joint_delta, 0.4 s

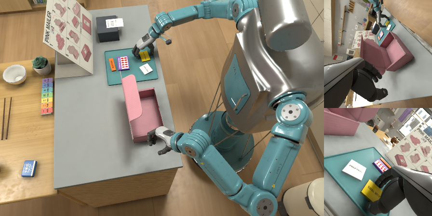R joints 15 51 -12 111 42 -66 18, 486 -350 838, 0 0 -100, 99 13 0, 53, tips 15 11 124, 21 79 125, 4 79 125. L joints 57 52 -38 119 64 -74 -22, 516 216 1003, 38 17 -91, -42 91 0, 30, tips 16 -24 125, 21 -69 126, 4 -70 125. Torso joints 286. Base. Camera 581 501 1907, -11 -44 -89, -98 17 4

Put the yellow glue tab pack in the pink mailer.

R497498499496497505498491t500502500i500495500m500495500 L502499499499500499500501t500499500i500499500m499500500 B500500500
